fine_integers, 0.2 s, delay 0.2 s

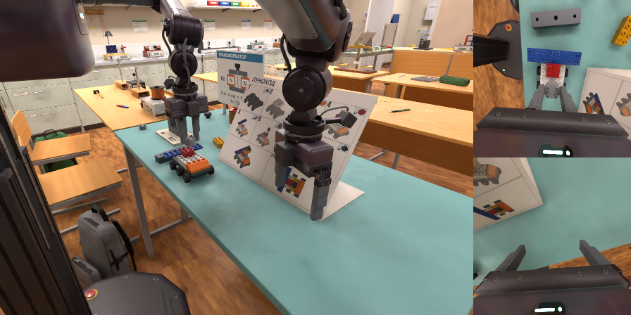R 457 -305 110, 0 0 -100, 0 -100 0, 110. L 337 61 118, 0 1 -100, 97 22 0, 30. Base. Camera 190 -657 402, 34 83 -44, 92 -39 -2
45724,-30505,11029,-31389,0,49,11000,33710,6133,11788,-19513,-24527,-92,3038,0,0,0

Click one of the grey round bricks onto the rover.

45740,-30398,11160,-31397,8,29,11000,33857,5681,10329,-19495,-24647,31,0,19,-8,0
